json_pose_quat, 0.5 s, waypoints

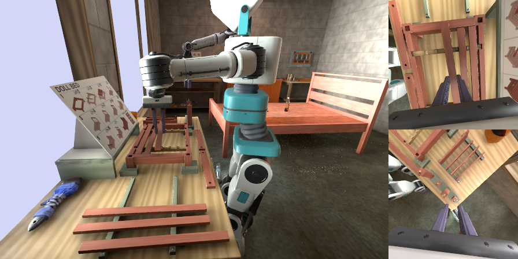R 419 -380 253, 0 0 -100, 80 -60 0, 30. L 428 143 108, -1 0 -100, 95 32 -1, 23. Base. Camera 99 896 425, 19 -91 -36, -98 -21 1
{"right": {"position": [0.419, -0.380, 0.253], "rotation": [0.001, 0.894, 0.449, 0.001], "gripper": 0.030}, "left": {"position": [0.428, 0.143, 0.108], "rotation": [0.003, -0.583, -0.812, 0.001], "gripper": 0.023}, "base": [0.000, 0.000, 0.000]}

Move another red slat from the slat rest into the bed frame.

{"right": {"position": [0.420, -0.379, 0.253], "rotation": [0.002, 0.895, 0.446, 0.000]}, "left": {"position": [0.432, 0.133, 0.099], "rotation": [-0.001, -0.601, -0.799, -0.002], "gripper": 0.000}}
